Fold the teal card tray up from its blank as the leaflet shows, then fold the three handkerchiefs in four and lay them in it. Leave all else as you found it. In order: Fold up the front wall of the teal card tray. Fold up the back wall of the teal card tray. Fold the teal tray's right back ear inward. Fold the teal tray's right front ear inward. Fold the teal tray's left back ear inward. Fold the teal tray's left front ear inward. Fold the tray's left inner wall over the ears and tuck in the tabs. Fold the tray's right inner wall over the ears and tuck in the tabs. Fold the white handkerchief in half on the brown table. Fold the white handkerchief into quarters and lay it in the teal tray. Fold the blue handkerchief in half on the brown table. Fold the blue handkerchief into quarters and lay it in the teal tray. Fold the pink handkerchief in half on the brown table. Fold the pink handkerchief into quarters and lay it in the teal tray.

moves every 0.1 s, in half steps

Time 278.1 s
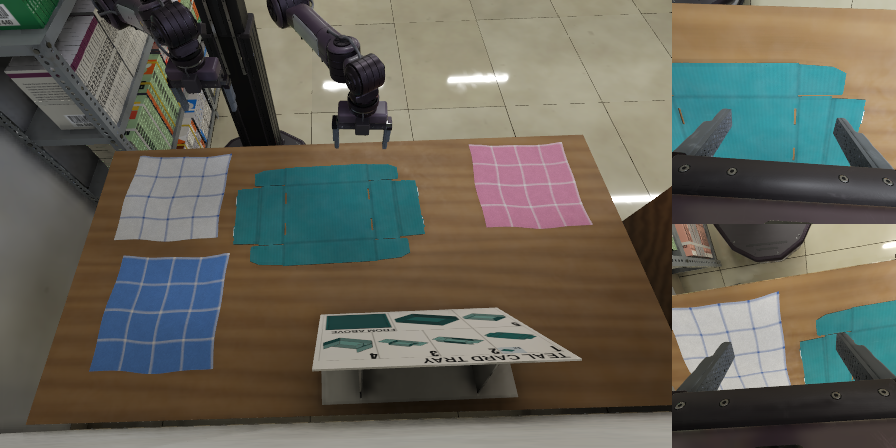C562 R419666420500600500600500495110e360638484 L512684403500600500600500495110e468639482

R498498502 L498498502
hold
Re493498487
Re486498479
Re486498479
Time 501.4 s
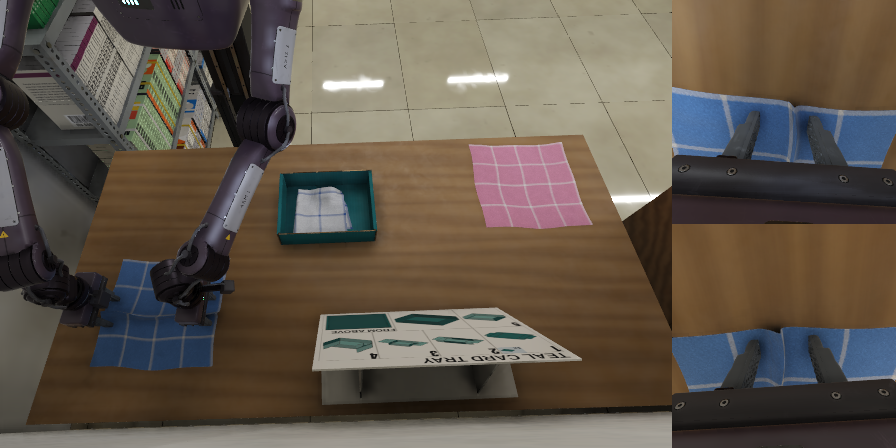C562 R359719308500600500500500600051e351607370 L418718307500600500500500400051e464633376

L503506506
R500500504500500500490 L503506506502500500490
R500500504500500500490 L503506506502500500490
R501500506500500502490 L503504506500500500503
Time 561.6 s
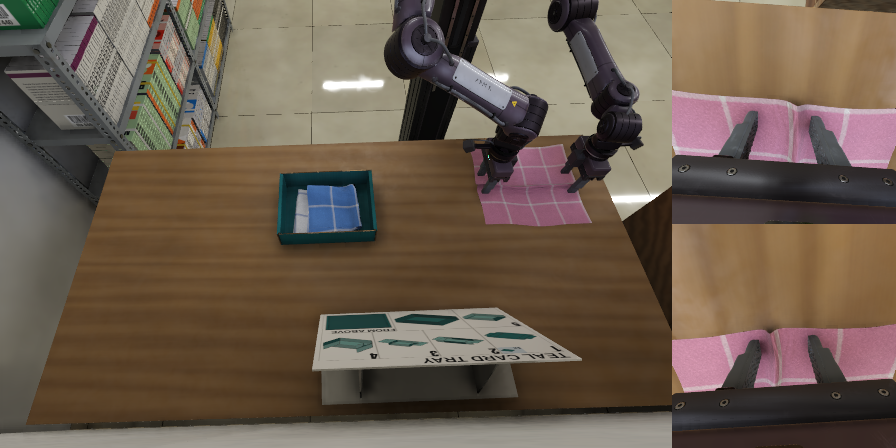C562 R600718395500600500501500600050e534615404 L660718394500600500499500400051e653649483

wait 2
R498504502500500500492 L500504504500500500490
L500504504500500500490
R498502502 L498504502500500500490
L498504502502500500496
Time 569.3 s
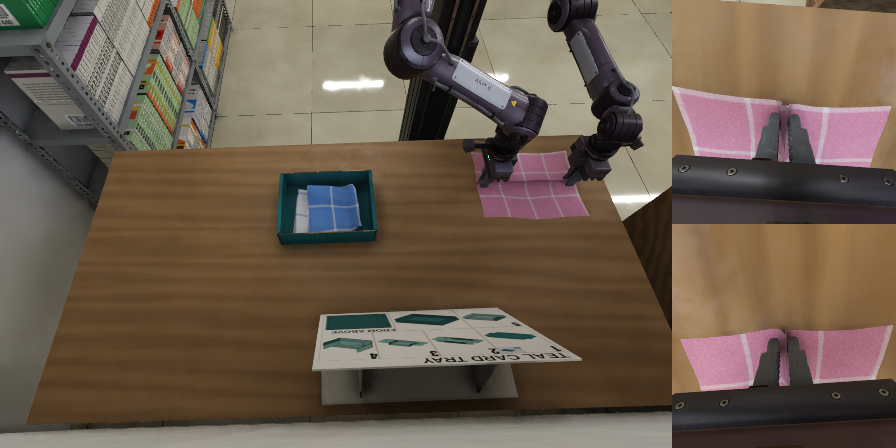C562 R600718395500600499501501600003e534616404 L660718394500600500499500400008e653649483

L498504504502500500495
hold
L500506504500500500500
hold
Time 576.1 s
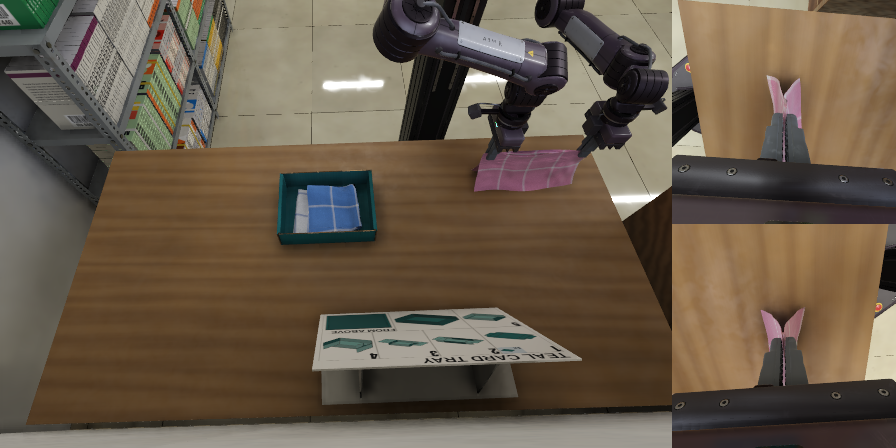C562 R595692399500600500500500600003e526597396 L655692399500600500500500400003e645649488

R465480529500494500500e475464494 L464480540502494500500
R463484530500494500500e470472499 L462484540502496500500
R461486530e470486505 L462488540500496500500
R463488530500496502500e467496507 L462490540500494500500
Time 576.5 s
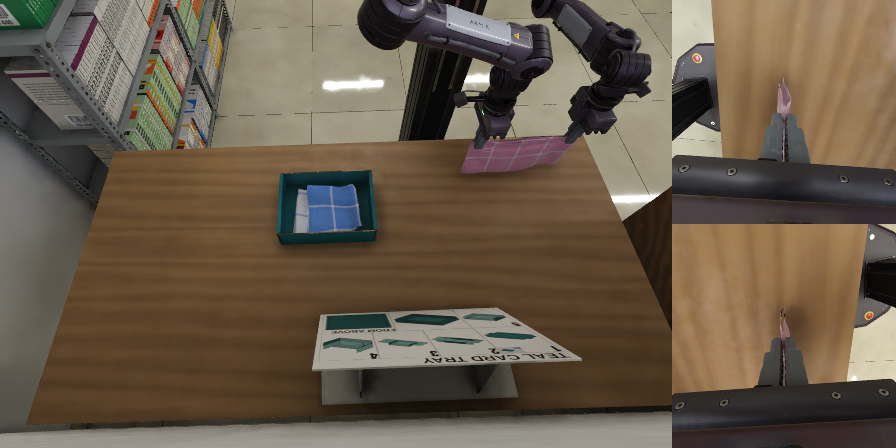C562 R587688405500600499496501600003e520591396 L647688408500600501504501400003e645648497

R465492529500494500500e469496509 L466492539
R468496527502494500500e471496509 L469496535500496500500
R474498521 L473498529500496502500
R481500516500498502500 L480498522
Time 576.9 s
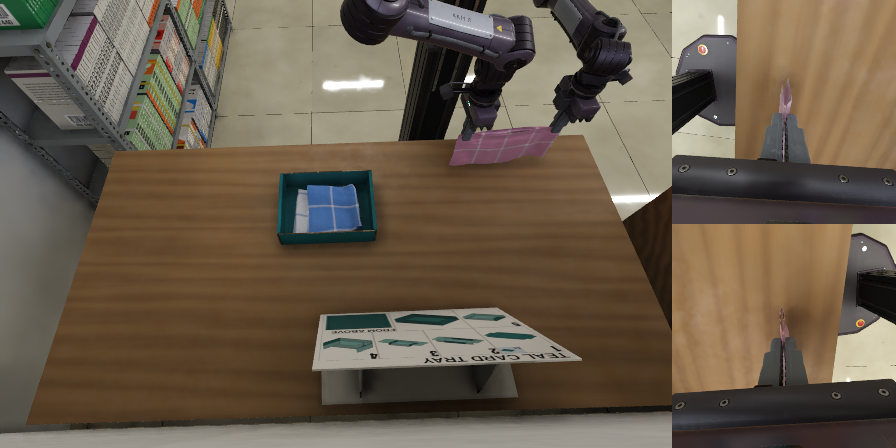C562 R580687410500600500492500600003e513590398 L640687415500600501508501400003e646646504

R487500513 L487500515500498500500
R493500509500498500500 L493500509
hold
hold
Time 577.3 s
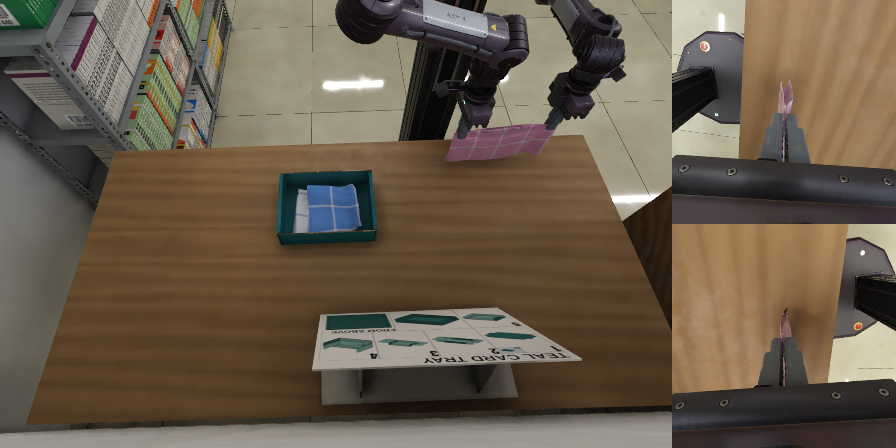C562 R578687412500600500491500600003e512590399 L638687417500600501509501400003e647646506

L500500502
R500498502
hold
hold
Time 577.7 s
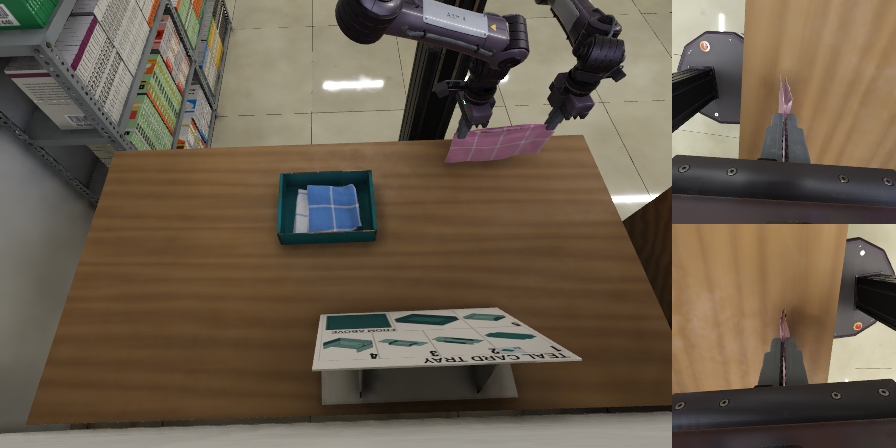C562 R578687412500600500491500600003e512590398 L638687417500600501509501400003e647646506

hold
hold
hold
hold
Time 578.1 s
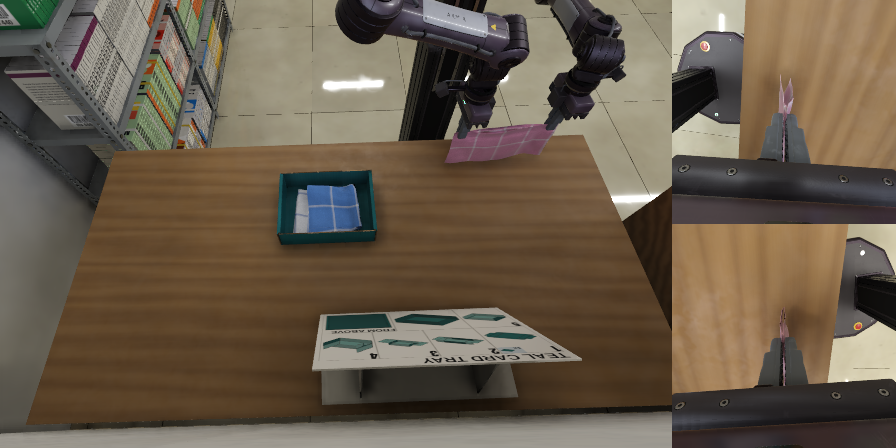C562 R578687412500600500491500600003e512590398 L638687417500600501509501400003e647646506

hold
hold
hold
R501504494 L502502496
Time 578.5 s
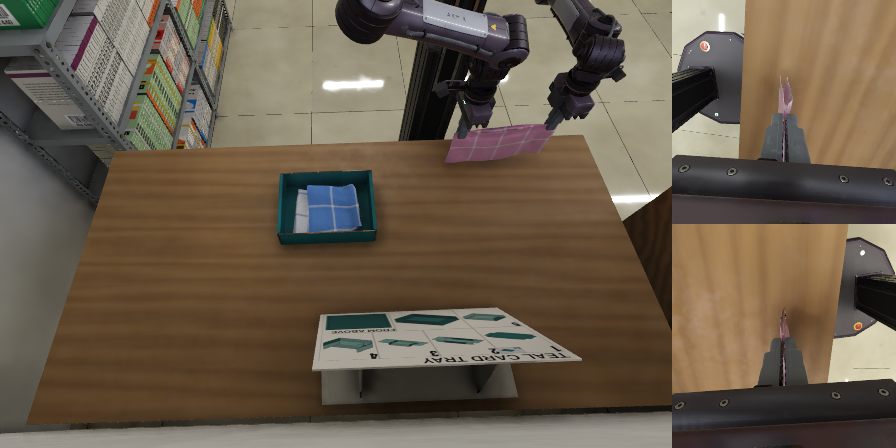C562 R578687412500600500491500600003e512590398 L638687417500600501509501400003e647646506

R503510486 L503506486498500500500
R504512478 L504512476
R503514472 L503516472
R503516468 L503516468502500500500
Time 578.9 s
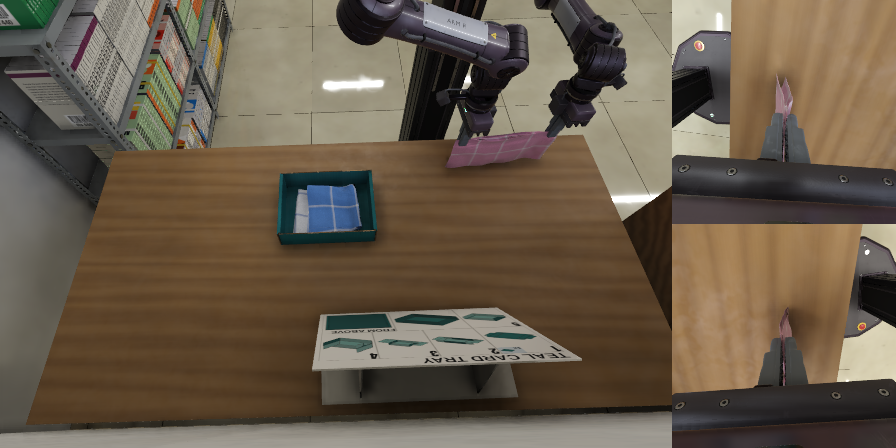C562 R579690407500600500491500600003e512591398 L638690412500600500509500400003e647647501

R503516470502500500500 L503516468504500500500
R503516470506500499500 L503516470504500500500
R503518472508500499500 L503516472506500501500
R503518472508500501500 L503518472508500501500
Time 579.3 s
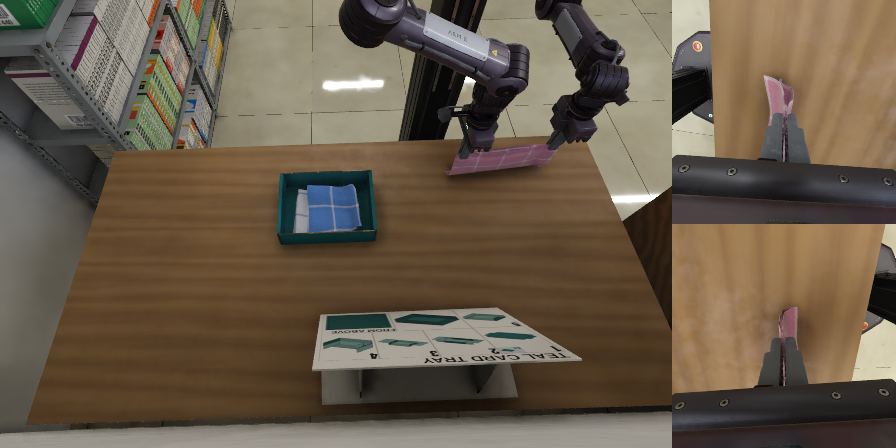C562 R580694400500600504491496600003e513592398 L639694405500600504509504400003e646649492

R503518472508500501500 L503520472508500501500
R503520470510500501500 L505520471510500501500
R503520472510500501500 L504520474512500501500
R504520474510500501500 L502520474512500501500
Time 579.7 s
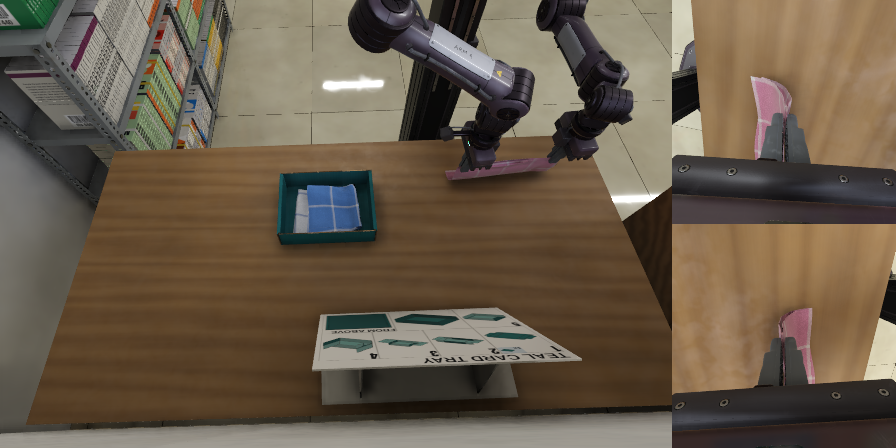C562 R580698393499599512491488599003e518594397 L639699398499599513508513401003e645649481

R504520474512500501500 L504520474510500501500
R502520476512500501500 L504520476510500501500
R502522476512500501500 L502520476512500501500
R502522478512500501500 L502522476512500501500
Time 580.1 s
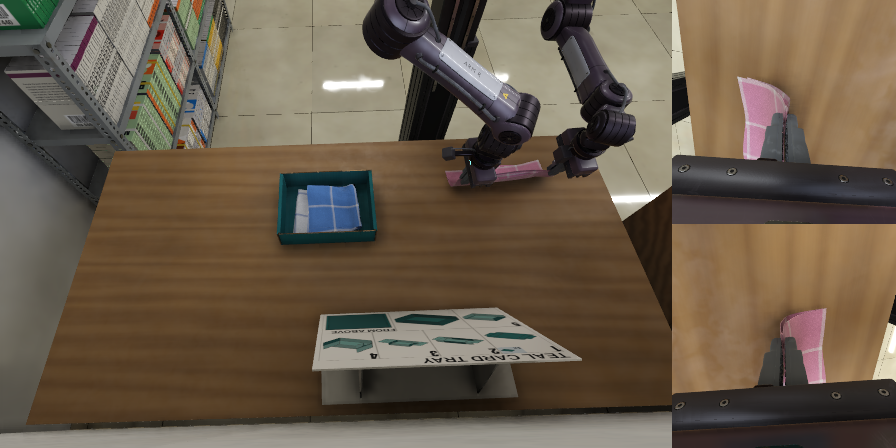C562 R581703387498598520491480598003e524597396 L640703393498598521508521403003e644648470

R502522478510500501500 L504522478510500501500
R502522480510500501500 L504522480510500501500
R502522480508500501500 L502522480508500501500
R502524480506500501500 L502524482508500501500
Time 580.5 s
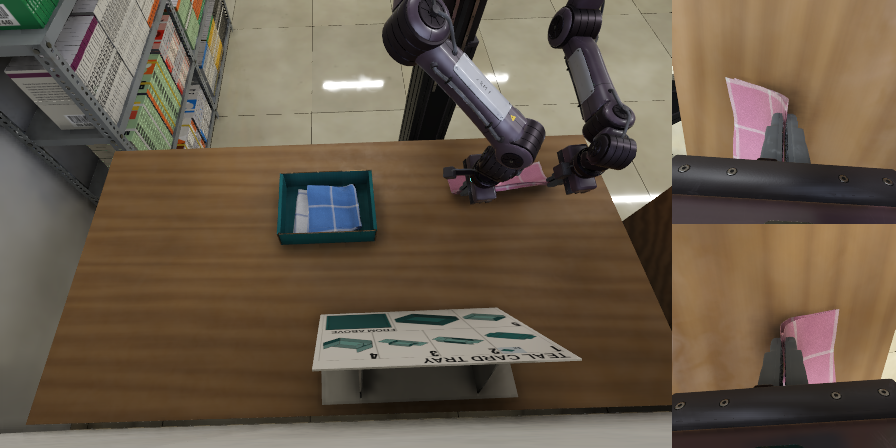C562 R581709381498595530492470595003e533600396 L640709386497595530508530405003e645646460

R502524482506500501500 L502524484506500499500
R501522486506500501500 L502520484504500500500
R501518488 L503518486
R501512492 L501514492
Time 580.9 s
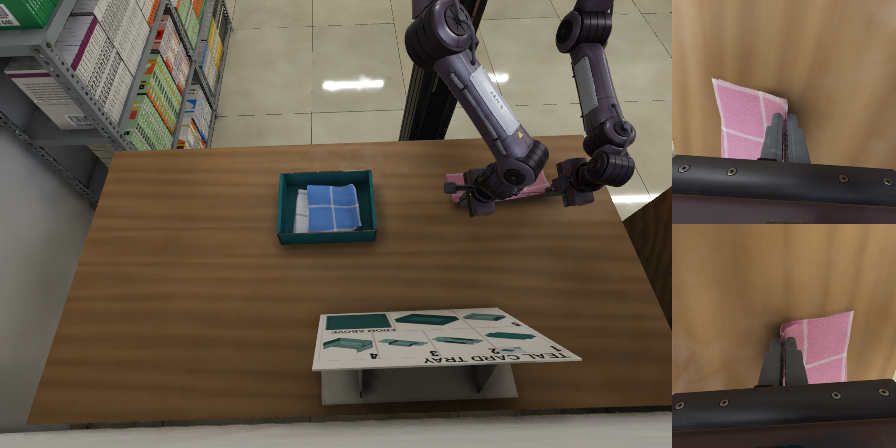C562 R582714377497594534492466594003e543604398 L641714382497594534508534406003e646643453

R500508496 L500510496500500500500
hold
R498500502
hold
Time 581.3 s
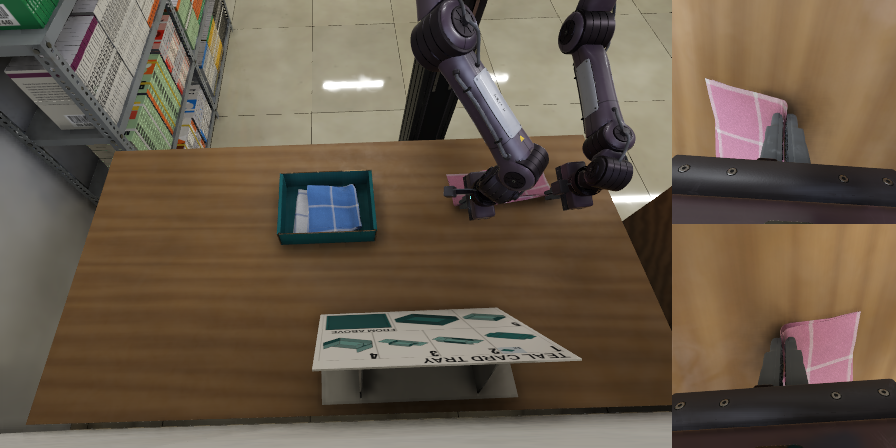C562 R582716376497594534492466594003e545605398 L641716382497594534508534406003e647642451

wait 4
R498498504
hold
hold
R498496502500500500508 L500498500500500500508
R500496498500500500516 L502496496500500500516
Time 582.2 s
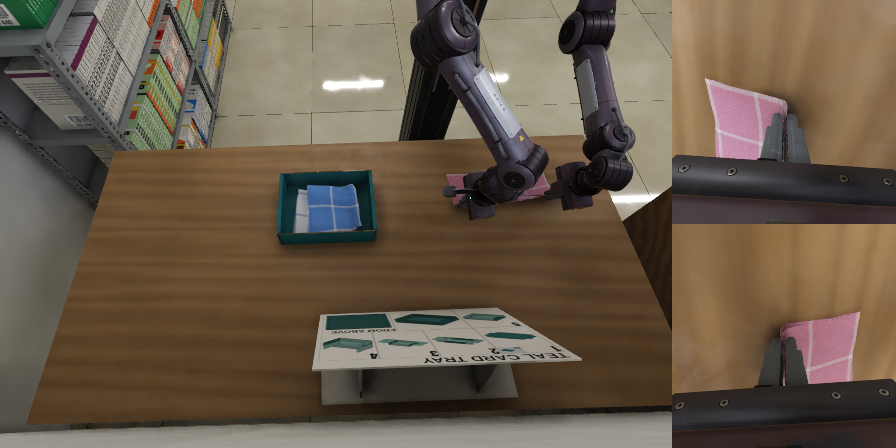C562 R582716376497594533492466594003e545605398 L641716381497594534508534406003e647642451

R499494494 L501496494
R499494494500500500518 L501496492500500500518
R499494490 L501494488
R501494486 L500492484
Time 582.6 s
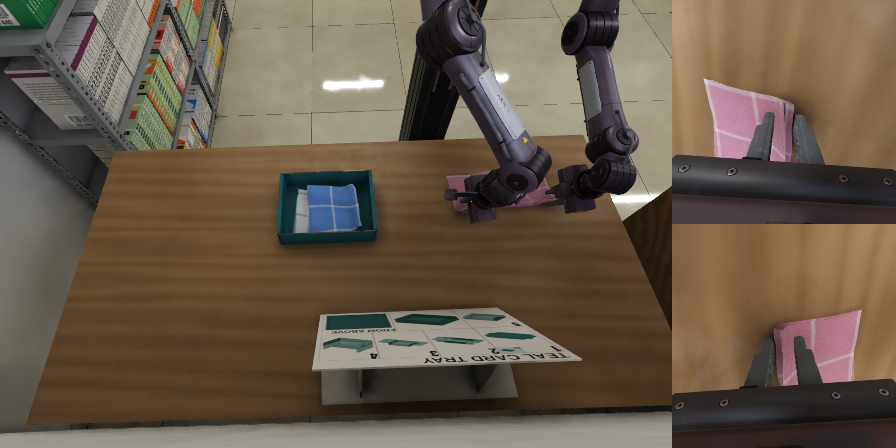C562 R582715373497594534492466594021e548605398 L641715378497594534508534406021e647641448

R500494482 L502492480
R502492480 L504492478
R504486478496500500500 L504488476496500500500
R502482482492500501511 L502482478492500499511
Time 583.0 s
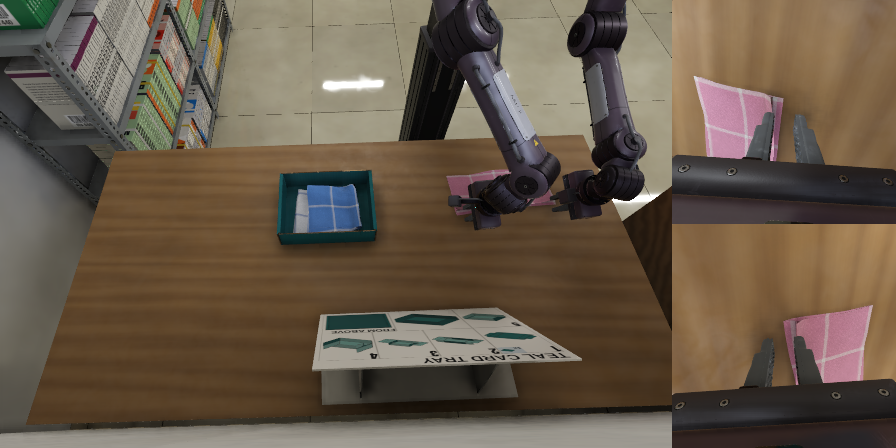C562 R583713367497595532492468594021e555605400 L642713373497595532508532406021e647638443

R495474490486500499500 L500472484484500498500
R496464498478500498523 L499464494476500498523
R497452510472500497500e390474484 L497456512474500496500
R496450524474500496500 L496454524474500496500
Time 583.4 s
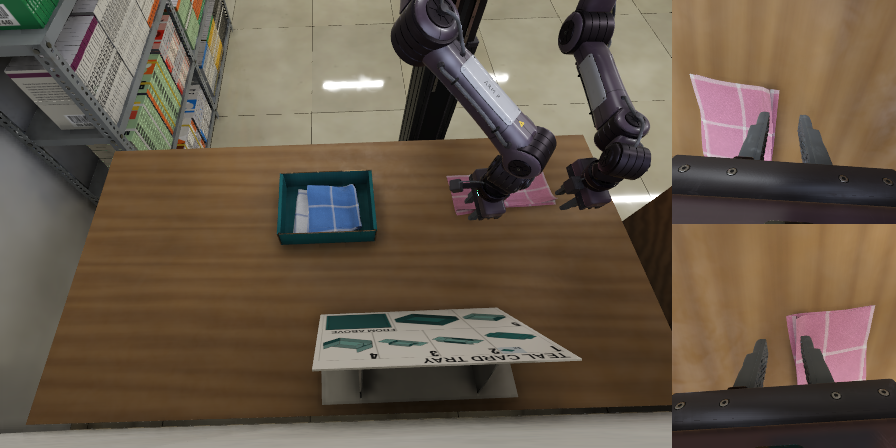C562 R582705367498599515492485599042e535599396 L642705372499599515508515402038e647643453

R500464520484500498500 L498468520484500500500
hold
hold
L502502498
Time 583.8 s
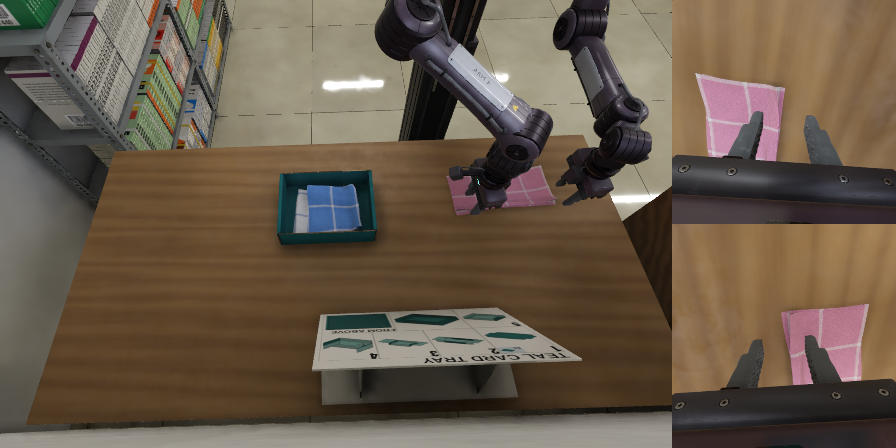C562 R582702369499599510492489599044e528597396 L642702374499599511508511401044e647645458

hold
hold
L499496506
hold
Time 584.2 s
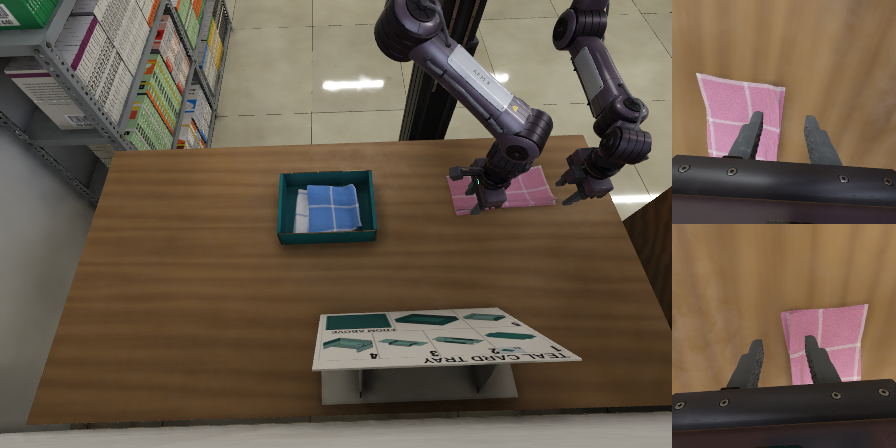C562 R582702369499599511492489599044e528597396 L642702374499599511508511401044e647646459

hold
hold
hold
hold
R500498502
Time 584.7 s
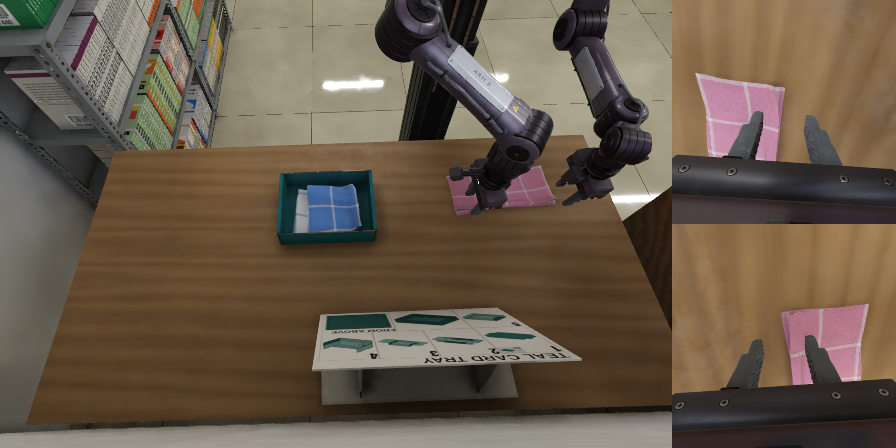C562 R582702369499599511492489599044e528597396 L642702374499599511508511401044e647646459

R500498502
hold
hold
R504498498498492498500 L497498512498492500500
R509498493498484498503 L490498523496484500503
